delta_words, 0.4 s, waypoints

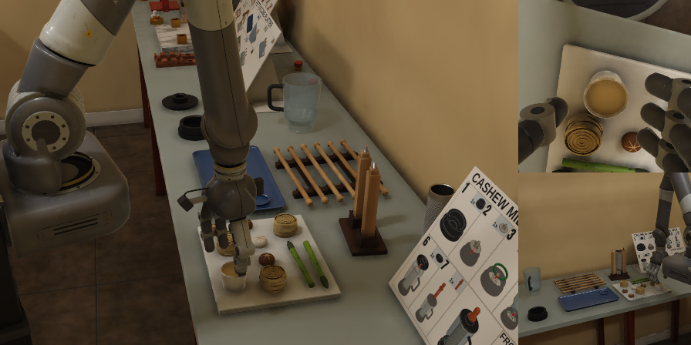R -50 771 1062, 0 100 0, -39 0 92, 69, tips 0 -47 175, 30 45 178, 0 45 178, -30 45 178. Base. Camera 1672, 0 49 87, 100 0 0

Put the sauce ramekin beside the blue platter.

R right 1 down 46 away 2 ccw 1 tipleft 1 open 1t500500500i500500500m500500500r500500500 B500500500
